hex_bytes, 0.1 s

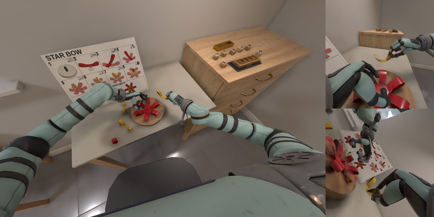R 48 466 366, -27 74 62, -64 -61 46, 3, tips 13 27 104, 13 50 105, 5 37 58. L -81 481 320, 60 70 -39, -50 -5 -86, 19, tips 13 -17 90, 14 -61 92, 5 -36 63. Base. Camera 553, 2 84 54, 100 -3 0

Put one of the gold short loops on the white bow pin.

8458767F27C388A759FFF8008008008008008008008008007D18557C285382E72EC6D800800800800800800800800800800800800
